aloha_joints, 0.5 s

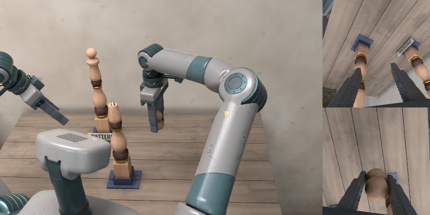R joints 128 13 -108 88 126 -83 -20, 595 16 234, 0 0 -100, -100 3 0, 45. L joints 139 68 -86 129 -60 89 -148, 441 291 331, 41 -29 -87, 59 81 0, 64. Torso joints 466. Base. Camera -402 -395 1075, 76 30 -58, 33 -94 -5
[2.427, 1.182, -1.496, 2.252, -1.050, 1.556, -2.576, 0.50, 2.239, 0.228, -1.887, 1.544, 2.207, -1.449, -0.356, 0.36, 0.466, 0.000, 0.000, 0.000]

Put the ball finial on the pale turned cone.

[2.427, 1.182, -1.496, 2.252, -1.050, 1.556, -2.576, 0.50, 2.338, 0.103, -1.704, 1.296, 2.301, -1.711, -0.754, 0.28, 0.466, 0.000, 0.000, 0.000]
